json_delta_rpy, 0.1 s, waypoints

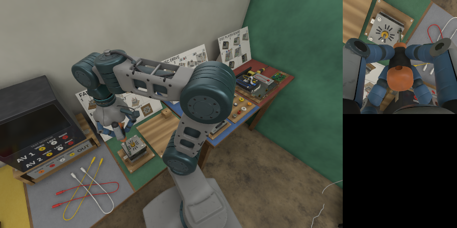R 395 195 1089, 0 0 -100, -4 100 0, 29, tips 0 -24 157, 24 0 157, 0 24 157, -23 0 157. Base. Camera 13 135 1562, 62 -24 -75, -37 -93 0

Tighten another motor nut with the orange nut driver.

{"arm": {"position": {"x": 0.1, "y": -0.8, "z": 0.3}, "rotation": {"roll": 0.1, "pitch": 0.0, "yaw": -40.7}, "grip": 0.09, "thumb": {"thumb_x": 0.0, "thumb_y": 8.3, "thumb_z": -3.4}, "index": {"index_x": -13.9, "index_y": 0.0, "index_z": -6.0}, "middle": {"middle_x": 0.0, "middle_y": -14.8, "middle_z": -6.9}, "ring": {"ring_x": 13.7, "ring_y": 0.0, "ring_z": -6.0}}}
